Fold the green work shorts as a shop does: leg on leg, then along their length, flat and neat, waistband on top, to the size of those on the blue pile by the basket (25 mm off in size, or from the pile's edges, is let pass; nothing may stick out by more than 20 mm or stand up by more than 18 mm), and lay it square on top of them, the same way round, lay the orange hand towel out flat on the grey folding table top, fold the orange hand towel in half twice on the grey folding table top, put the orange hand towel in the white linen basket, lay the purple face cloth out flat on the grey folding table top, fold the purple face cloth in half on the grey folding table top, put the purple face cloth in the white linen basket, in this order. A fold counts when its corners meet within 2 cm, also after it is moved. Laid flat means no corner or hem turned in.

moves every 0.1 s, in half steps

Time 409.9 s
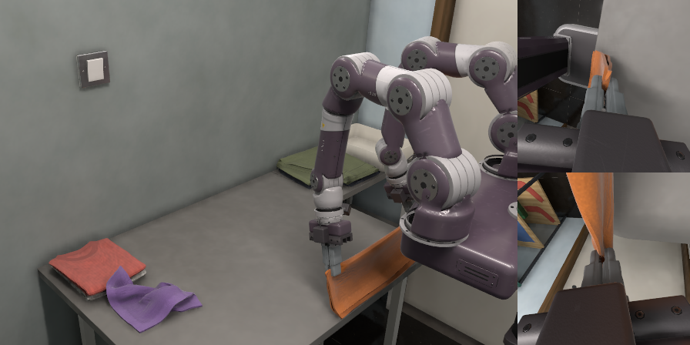C526 R620701594546589503432533566005e606582582 L552703523512595470431530566007e555580528

R487518512 L487518512500500497500
R488520511 L487520512
R488520511 L487520512500500497500
R487520512 L488520511
R490520512 L489520509500500497500
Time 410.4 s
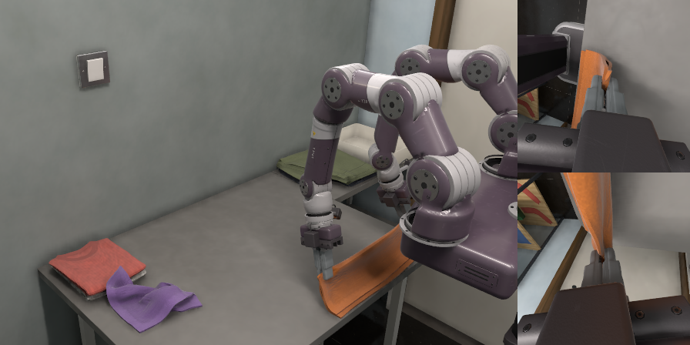C526 R617706597546589503432533566005e604588585 L549708526514594469432532566007e552587530

R491522511500500500500 L491520511498498496500
R488522511 L490520512498498496500
R488520511498500499500 L488520511501500496500
R489520509497500497500 L489520509501500496500
R491520511497500497500 L489520509498498496500
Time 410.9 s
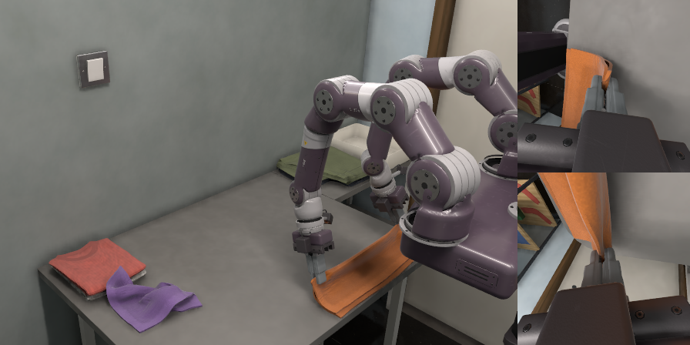C526 R613713600548588501433535565005e601595587 L546714530519593468433536565007e548594532

R488522511497500497500 L489522509498498496500
R489522509497500497500 L489522509500500497500
R489520509 L489520509500500497500
R491518511498500499500 L491518511500500497500
R492516509 L492516509500500497500
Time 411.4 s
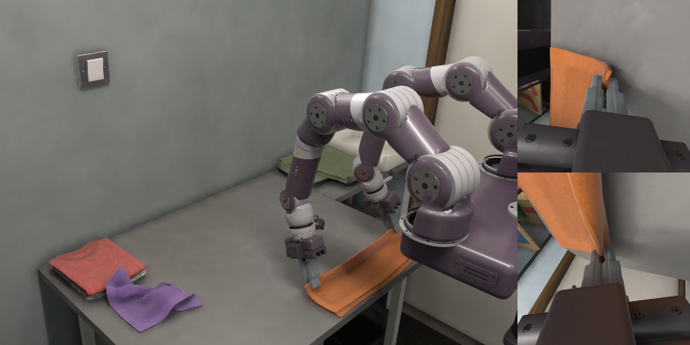C526 R610718604550587499434539565005e599603590 L543720533523592467434539564007e545602533

R495514506500500497500 L493514505500500497500
R496510505 L496510502
R500504500498498499500
R501500498 L500500500500500500500
R501500498500500500500
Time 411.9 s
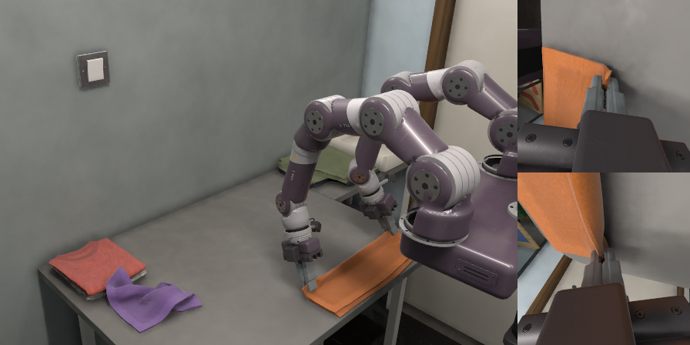C526 R609721605551586498434540564005e599606590 L541723534524591467435540564007e544605533

hold
L501498498
hold
R504496498 L503496497
R507494495 L504492495
R508490494502500501500 L508488494
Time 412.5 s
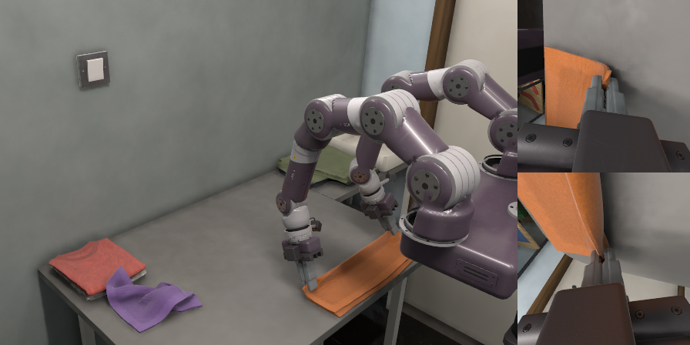C526 R610720604551586498434540564005e599606590 L542722533524591467435540564007e544605533

R508484491 L509484492500500503500
R509480489502500501500 L509480489502500504500
R512478489503500503500 L513478485
R515478486 L515476486500500503500
R513478485503500503500 L513476488502500504500
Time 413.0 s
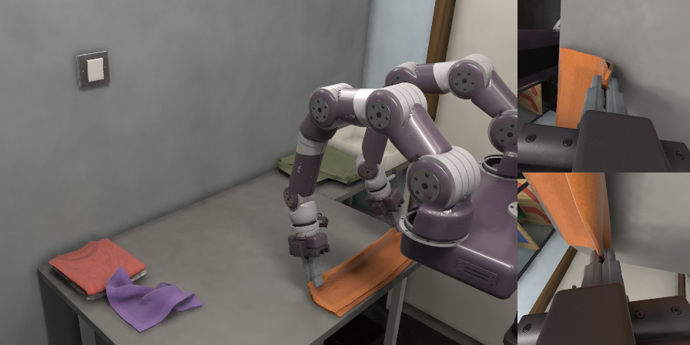C526 R612715601549587500433537565005e600599589 L545717531521592468433538564007e546598532

R515478486 L512476486502502504500
R513476488503500503500 L512476486502502504500
R513476488503500503500 L515478486499500504500
R513476488505500504500 L515478486499500504500
R515478486 L515476486502502504500
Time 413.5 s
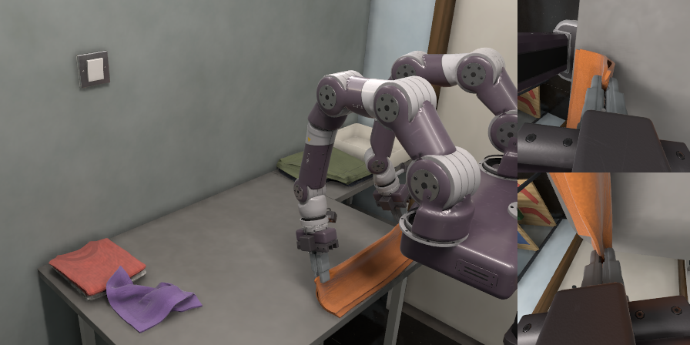C526 R616709598546589503432533566005e602592586 L548711527517593468433534565007e550591531

R515478486 L515476486502502504500
R515476486502500501500 L513476485500500503500
R515474486 L513476485502500504500
R516474485 L516474485502500504500
R517472483 L517472483502500504500
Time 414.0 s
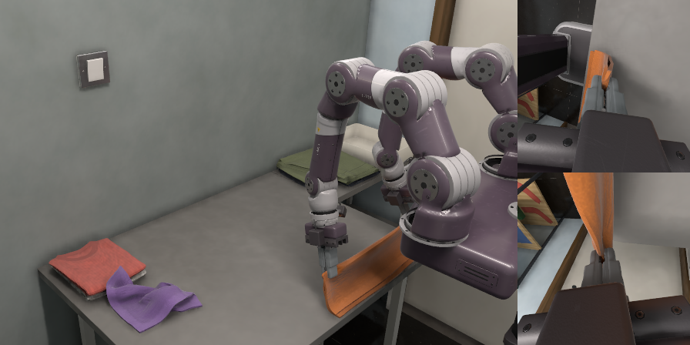C526 R619703595546589504432532566005e605585583 L552704524513595470432530566007e554583528

R517472483 L517472483502500504500
R516476485 L516476485502502504500
R510482488 L510482488500500503500
R505490494 L507490492
R500500500 L501500498
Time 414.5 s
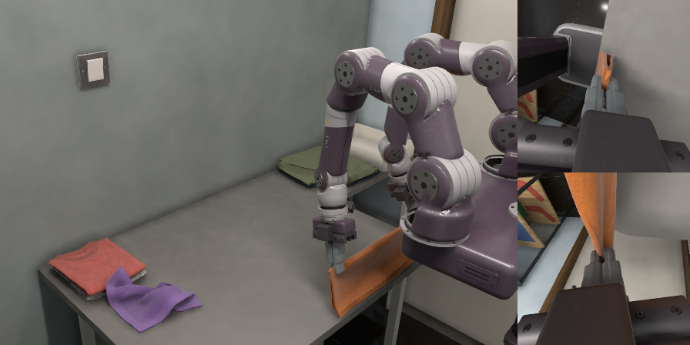C526 R622699592546589504432532566005e607580581 L555700521510595471431528567007e557577526

R496512505 L496514505
R492522509 L492522506
R489524509 L489524509
R489522509 L489522509
R489520509 L489520509501500498500
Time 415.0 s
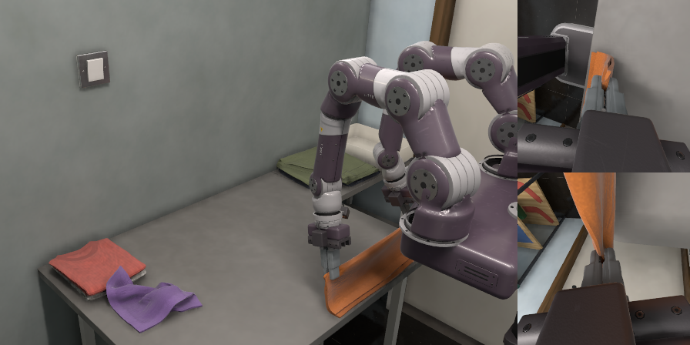C526 R620704594546589503432533566005e605585583 L552706523511595471431528567007e555582528

R490520512 L488520511
R490520512 L488520511501500498500
R488520511 L488520511500500497500
R488522511 L491520511500500497500
R489522509 L491522511500498497500
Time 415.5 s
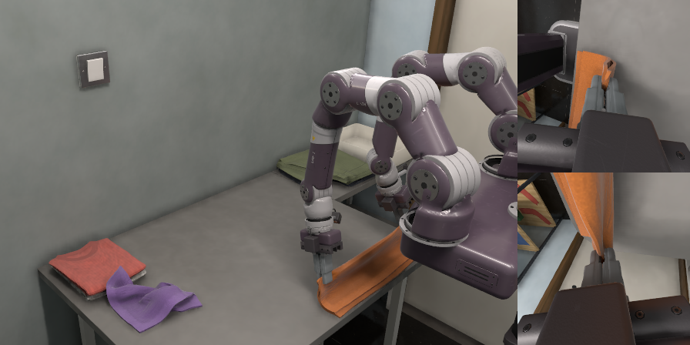C526 R616710598546589503432533566005e603591585 L549712527514595471432530566007e551589530

R492522509 L489522509501498496500
R491522511 L489520509
R489520509 L489520509501500496500
R489520509 L489522509
R489520509500500500500 L489522509500500497500
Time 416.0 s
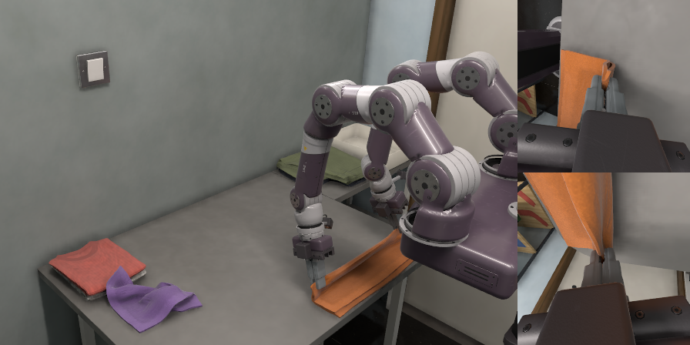C526 R613717601546589503432533566005e601598587 L546718529518594471432533566007e548596531

R491518511 L492520509498498496500
R492514509498500499500 L492518509498498496500
R492512506 L492516506500500497500
R493508505498500499500 L493510505
R497504503 L497506503
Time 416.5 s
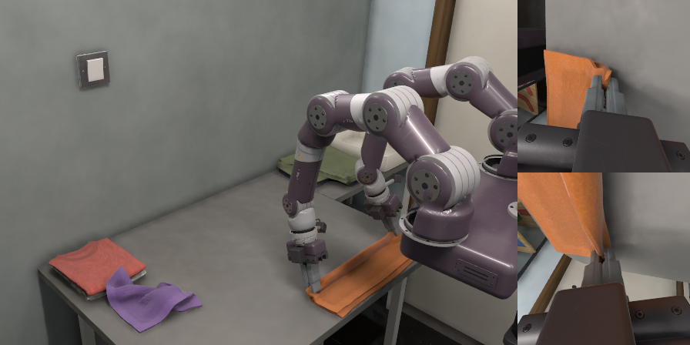C526 R611720603548588501433535565005e599603589 L543722532521593470433536565007e545602532

L500502500500500500500
R501500498500500500500
hold
R500498500
hold
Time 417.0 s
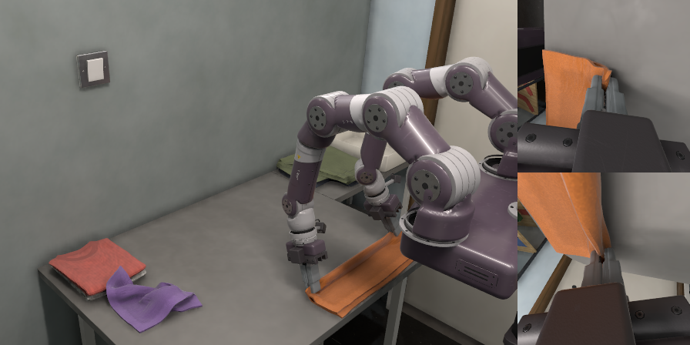C526 R611720603548588501433536565005e599604589 L543723532521593470433536565007e545603532

R503498500 L503498500
R506498502 L506498502
R508498507500500500500 L508500507
R511498509 L511500509500500497500
R514498512498500499500 L514498512
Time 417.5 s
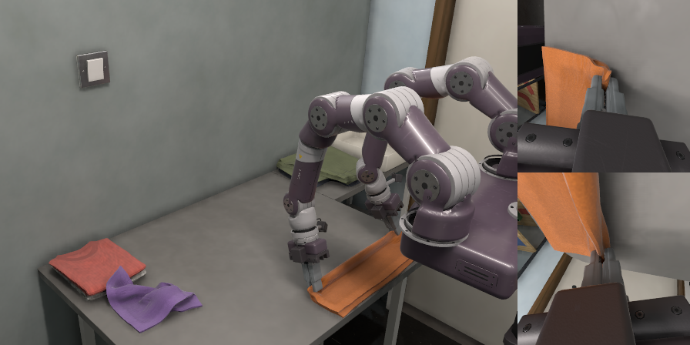C526 R613720605548588501433536565005e600603590 L545723534522593470433537565007e546603533

R515498513 L515498516
R515498516497500500500 L515498516501498498500
R517498514 L515498516500498497500
R517498514 L515498516
R517498514498500499500 L517498514500500497500
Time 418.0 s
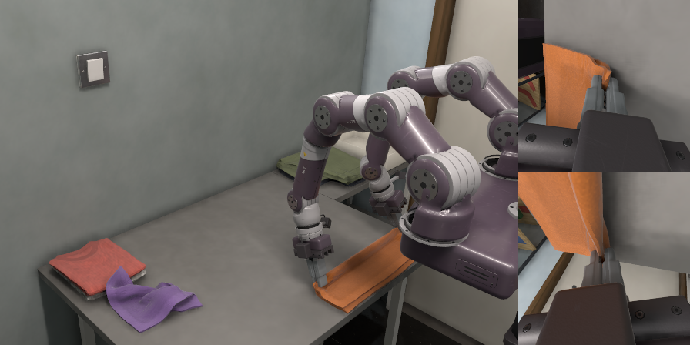C526 R617720609548588499434538565005e604603594 L549723538523592470434538564007e549604536

R515496516 L515498513
R514498515498500499500 L515500516500500497500
R515498513 L515500516
R517498514498500499500 L514498515
R515496513498502499500 L515498513500498497500
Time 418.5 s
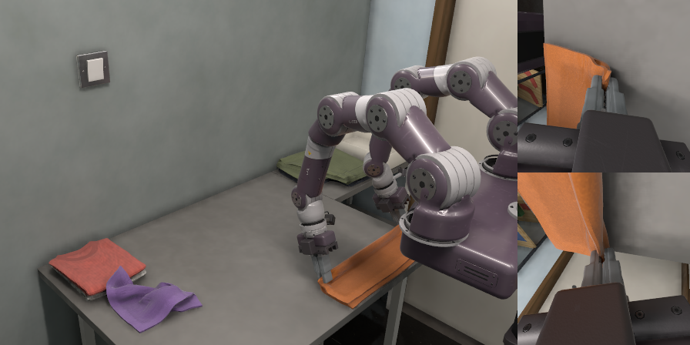C526 R621720613549587497434539564005e607604598 L553722543525592469434539564007e552605538

R514496512 L515498513
R512498510498500499500 L512498510
R509498508 L508498507
R505498504 L505498504
R503498500500500500500
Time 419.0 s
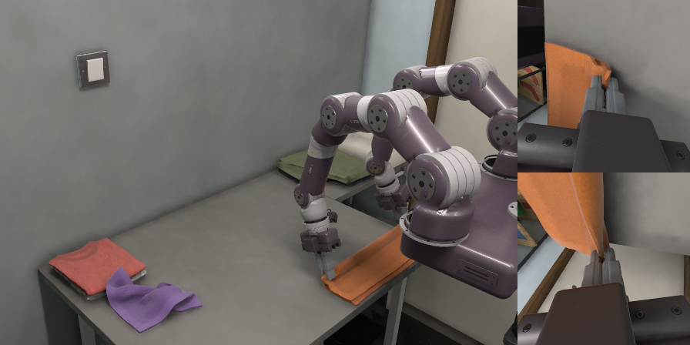C526 R623720616550587496435540564005e609604600 L555722545526592469434540564007e553605540

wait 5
L500500497
hold
hold
hold
R502498501498500499500 L503498500498500499500
R505498504 L505498504
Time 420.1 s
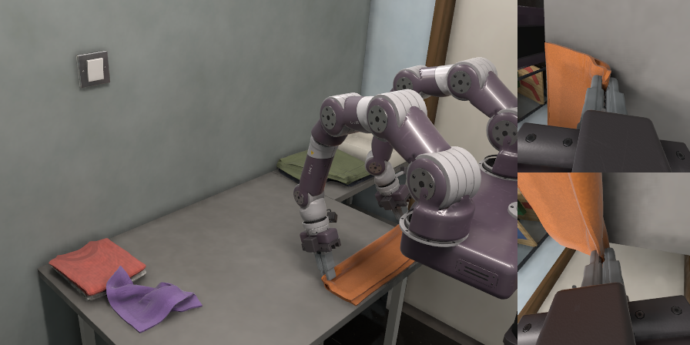C526 R623720616550587495435541564005e609604601 L555722545527591469434541563007e553606540

R506498505498500499500 L506498505498500499500
R507498504498500499500 L506498505500500497500
R504498501498500499500 L503500503500500497500
L501500498
hold
hold
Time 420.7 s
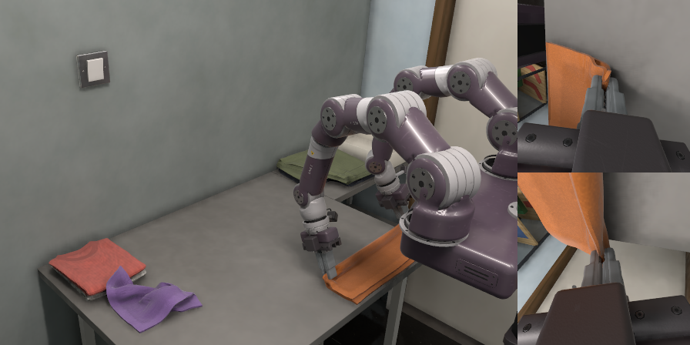C526 R624720617550586494435542563005e610605602 L556723547528591468435542563007e554607541

hold
R495494503498500499518 L495494503498500499516
R491488508497500497540 L491488508497500497540
R487480512498500499532 L487482512498500499529
R484474515500500500512 L483474514500500500508
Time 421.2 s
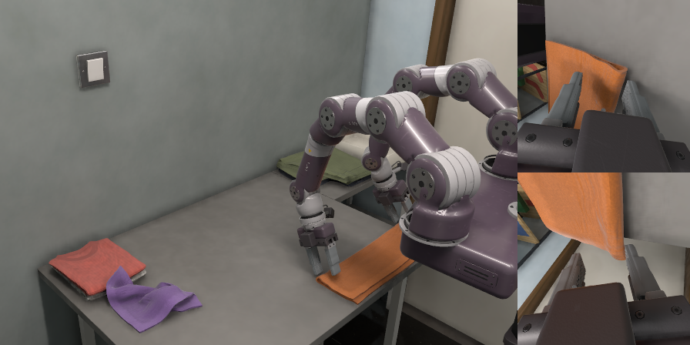C526 R622717620551586493435543563057e609604602 L553720549529590467435544563055e553606541

R484466515500500503500 L484464515502500501500
R487460512500502506500 L487458512504500501500
R489456509502504513500 L489456509507498504500
R491454508503504518503 L489454509509498505500
R493454505503504518500 L491452508510498506500
